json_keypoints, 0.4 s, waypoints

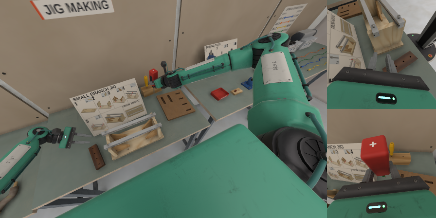R 699 -237 287, 81 27 -52, 31 -95 -2, 42. L 559 255 128, -19 -78 -59, -87 41 -27, 26. Base. Camera 124 -33 765, 55 -27 -79, -43 -90 0
{"right": {"points": [602.3, -269.6, 350.0, 689.6, -207.5, 287.7, 708.6, -266.2, 286.6]}, "left": {"points": [581.5, 348.7, 198.6, 539.2, 264.0, 121.5, 578.8, 245.1, 133.9]}, "base": [0.0, 0.0, 0.000]}

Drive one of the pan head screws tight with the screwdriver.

{"right": {"points": [490.8, -222.4, 386.9, 568.1, -154.2, 320.1, 591.3, -200.8, 319.6]}, "left": {"points": [581.3, 348.9, 198.7, 539.0, 264.2, 121.5, 578.6, 245.3, 134.0]}}
